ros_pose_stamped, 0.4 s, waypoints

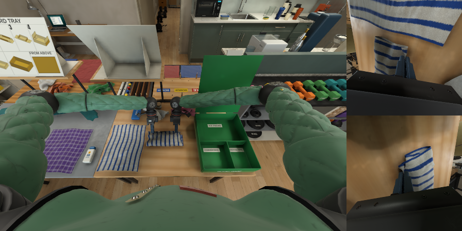R 567 -20 26, -50 0 -87, -87 0 50, 2. L 566 153 24, -50 0 -87, 87 0 -50, 2. Base. Head 0 52. Camera 141 2 763, 61 0 -79, 0 -100 0
right_pose: {position: {x: 0.5668, y: -0.0200, z: 0.0258}, orientation: {x: 0.683, y: -0.683, z: -0.184, w: 0.181}}
right_gripper: {position: 0.0025}
left_pose: {position: {x: 0.5663, y: 0.1529, z: 0.0244}, orientation: {x: -0.684, y: -0.683, z: 0.181, w: 0.182}}
left_gripper: {position: 0.0022}
base: {forward: 0.0000, left: 0.0000, turn_left: 0.000}
head: {pan: 0.002, tilt: 0.906}

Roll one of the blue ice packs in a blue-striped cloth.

right_pose: {position: {x: 0.5652, y: -0.0199, z: 0.0251}, orientation: {x: 0.683, y: -0.683, z: -0.184, w: 0.181}}
right_gripper: {position: 0.0054}
left_pose: {position: {x: 0.5657, y: 0.1526, z: 0.0241}, orientation: {x: -0.684, y: -0.683, z: 0.180, w: 0.181}}
left_gripper: {position: 0.0052}
head: {pan: 0.000, tilt: 0.905}
